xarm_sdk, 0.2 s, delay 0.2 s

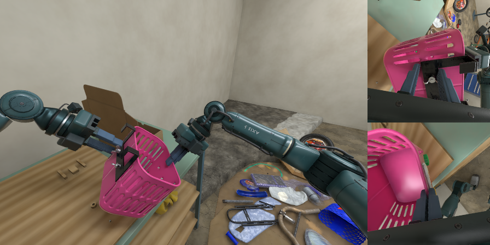R 479 -18 164, -16 68 -71, 15 -70 -70, 2. L 492 144 233, 15 -70 -69, -22 -71 67, 34. Base. Camera 120 -12 503, 87 -11 -48, -13 -99 0
right.set_servo_cartesian([479.4, -18.1, 164.0, -135.4, 0.3, 12.7])
right.set_gripper_position(17)
left.set_servo_cartesian([491.9, 143.6, 232.9, 136.0, -15.2, -3.2])
left.set_gripper_position(259)
base.move(0.0, 0.0, 0.0)

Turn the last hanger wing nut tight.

right.set_servo_cartesian([479.8, -17.7, 164.5, -135.3, 0.5, 12.4])
right.set_gripper_position(0)
left.set_servo_cartesian([460.5, 145.6, 224.0, 134.7, -11.1, 1.0])
left.set_gripper_position(260)
